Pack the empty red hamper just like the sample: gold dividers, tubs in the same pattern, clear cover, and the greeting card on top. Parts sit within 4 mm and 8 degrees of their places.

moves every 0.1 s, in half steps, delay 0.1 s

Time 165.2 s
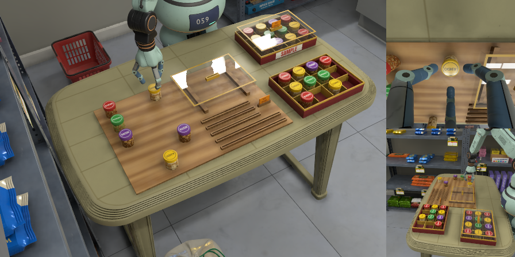C547 R450738536500600500600500497057t500464647i531518646m469518646e473605581

R498540499t500506499i494496499m506496499
R500534500t500501500i499500500m500499500
R500520502t500507498i492495498m508495498
Rt500499500i501501501m499501501
hold
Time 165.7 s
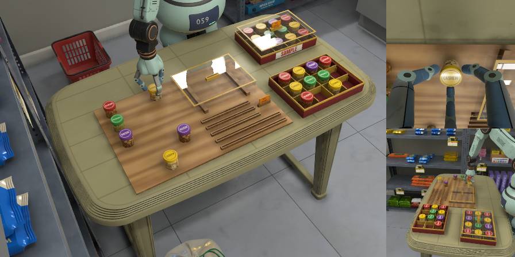C547 R450746536500600500600500497046t500469646i527516646m473515645e471610578

Rt500503501i498499501m502499501
Rt500504500
Ri495497500m504497500
Rt500505500i496497500m504498500
Rt500501500i499499500m501500500
Rt500507498i490494496m510495496
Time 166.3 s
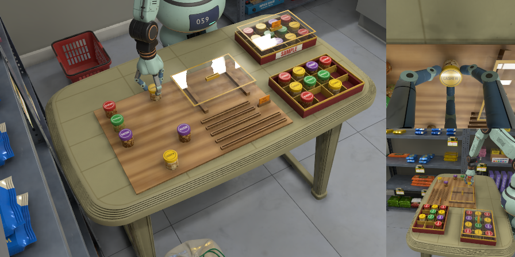C547 R450746536500600500600500497042t500471647i525515647m474515647e471610578

Rt500513494i482489491m518489491
Rt500518492i476486487m524486488
Ri477487488
Rm522488489
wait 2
R500478500
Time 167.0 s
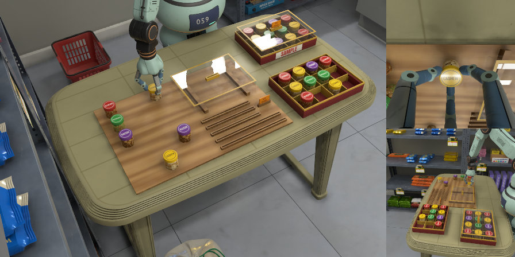C547 R450746536500600500600500497039t500473646i524514646m476514646e471610578

R504452499
R519432501
R538426505
R566444506
R591468508
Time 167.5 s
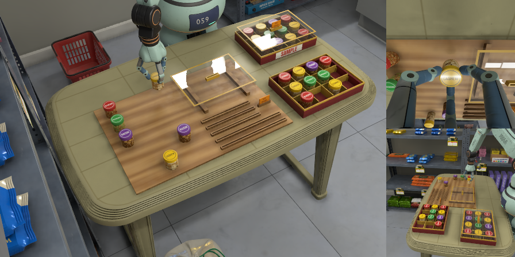C547 R458730537499600499600501496039t500473646i524514646m476514646e479598586

R601488509
R603496509
R603500509
R606500510
R604500511
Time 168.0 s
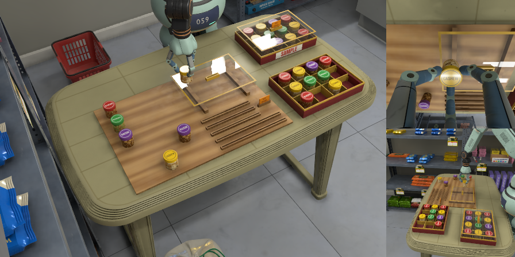C547 R487728539499600500600501496039t500473646i524514646m476514646e494594588

R604500511
R603498509
R603498509
R601500509
R601500509
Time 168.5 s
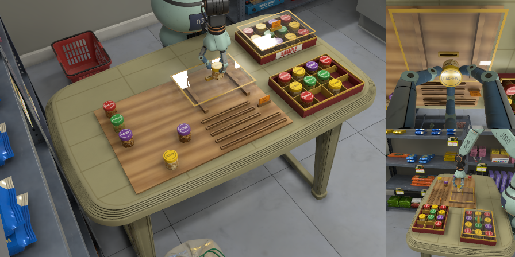C547 R513728542499600500600501496039t500473646i524514646m476514646e505594590

R601500509
R603500509
R603500509
R603500509
R603500509
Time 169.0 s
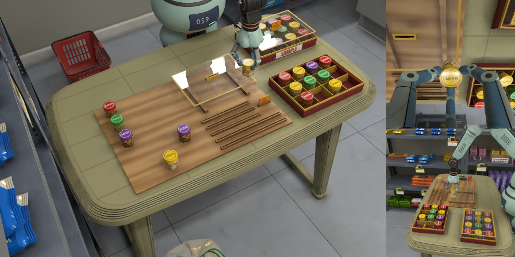C547 R542728544499600500600501496039t500473646i524514646m476514646e519596592

R604500511
R604500511
R606500510
R605500508
R603500509
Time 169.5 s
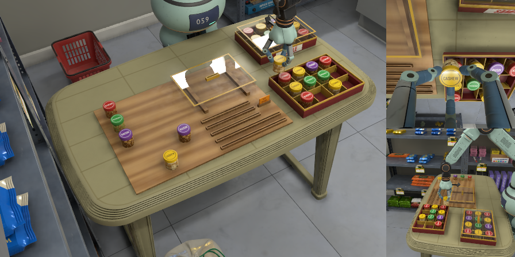C547 R571728547499600500600501496039t500473646i524514646m476514646e532602594

R603500509
R603500509i477488489
R603500509
R603500509
R597502508
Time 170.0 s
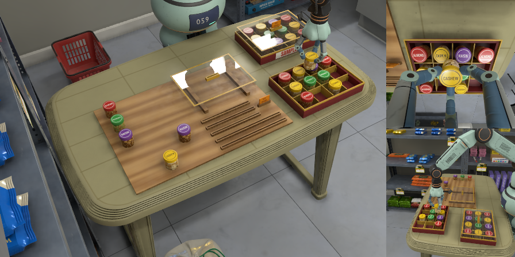C547 R602728550499600500600501496039t500473646i524514646m476514646e549615596

R591502508
R576500507
R566500506
R548500502
R532500502
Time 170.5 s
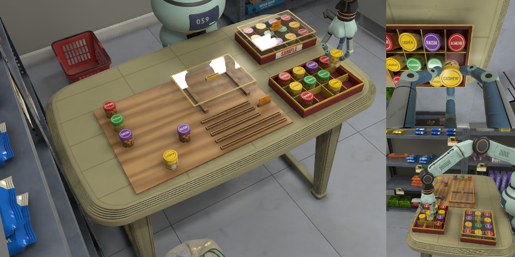C547 R622728552499600500600501496039t500473646i524514646m476514646e559629598

R517500502
R504500501
hold
hold
hold
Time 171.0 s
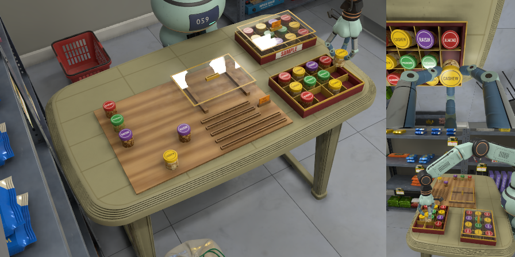C547 R624728552500600500600500496039t500473646i524514646m476514646e560630598

R500516500
R498534500
R498548500
R498556500
R500550500
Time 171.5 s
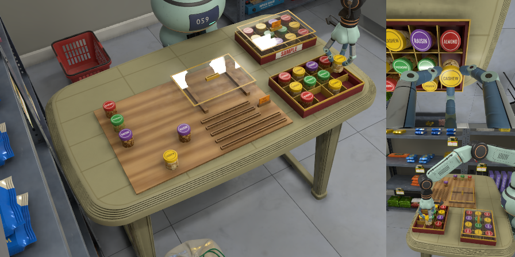C547 R624738552500600500600500496039t500473646i524514646m476514646e561636597

R500544500
R500532500500500500500
R500524500t500513495i482491492m517491493
R500514500t500504499i494497498m506497498
R500506500t500499500i501500500m499500500
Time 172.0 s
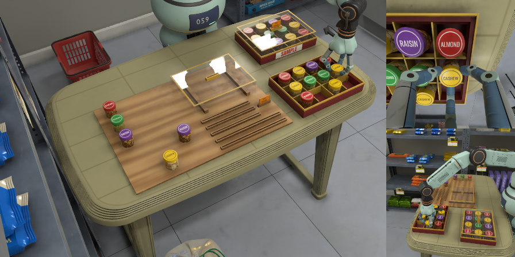C547 R624746552500600500600500496039t500473646i524514646m476514646e562641596

Rt500497500i503501500m497501500
Rt500496500i503502500m497502500
hold
Ri502501500
R500496500t500499500m499501500
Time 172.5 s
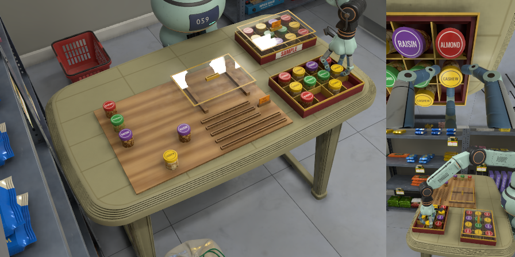C547 R624747552500600500600500496048t500468646i528516646m472516646e562642596

R500476498t500499500i501501500
R493458496t500496500i503502500m497502500
R463462483
R429476466
R411488457
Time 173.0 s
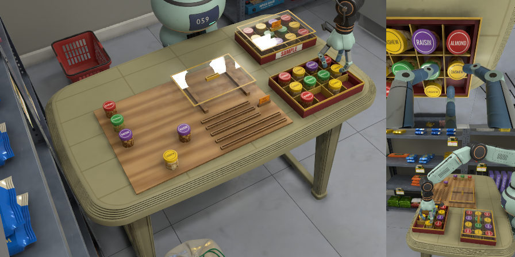C547 R616739548500600500600500496055t500464646i531518646m469518646e557632595

R406496454
R403498453
R406498454
R404500454
R406500454
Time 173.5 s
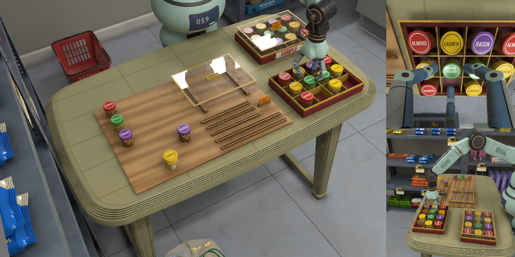C547 R592739536500600500600500497056t500464646i531518646m469518646e547624588

R406500454
R404500454
R404500454
R403500453
R406500454
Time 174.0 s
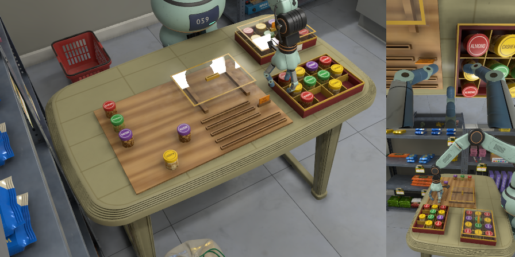C547 R565739524500600500600500497056t500464646i531518646m469518646e533619581

R406500454
R406500454
R406500454
R404500454
R406500454
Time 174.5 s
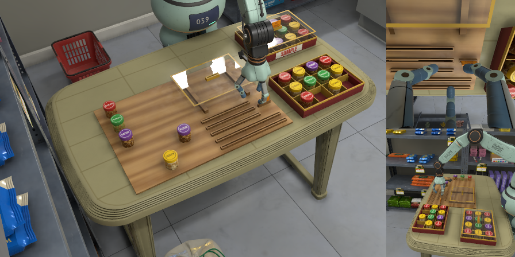C547 R536739510500600500600500497056t500464646i531518646m469518646e517620573

R405500452
R403500453
R404500454
R406500454
R406500454
